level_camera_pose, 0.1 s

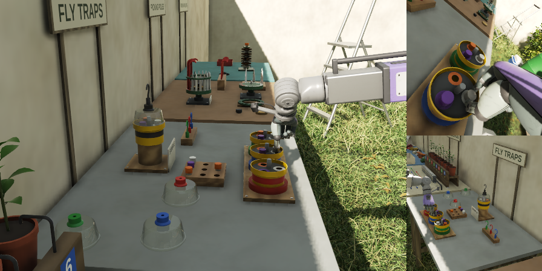R 233 436 1248, -3 100 2, 21 -1 98, 0, tips 15 33 122, 15 65 123, 7 32 71, -8 28 64, -17 31 57. Base. Camera 521, 0 30 95, 100 0 0
R558609562497600502521499598000t500500500i500500500m500500500r500500500l500500500 B500500500

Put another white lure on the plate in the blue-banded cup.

R558609562497600502521499598001t500499500r500500499l500500499
